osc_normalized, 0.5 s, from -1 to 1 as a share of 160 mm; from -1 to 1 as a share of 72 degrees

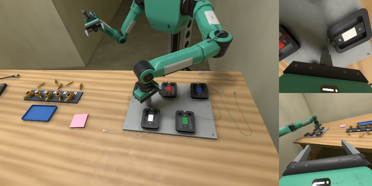R 574 -231 184, 40 90 -16, 90 -42 -15, 110. L 723 396 25, 0 0 -100, 100 -10 0, 0. Camera 1005 724 586, -40 -55 -74, -71 70 -13

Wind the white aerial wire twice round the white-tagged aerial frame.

[-0.002, 0.003, 0.001, 0.000, 0.000, 0.000, -1.00, -0.009, -0.148, 0.027, -0.004, 0.001, 0.405, 1.00]
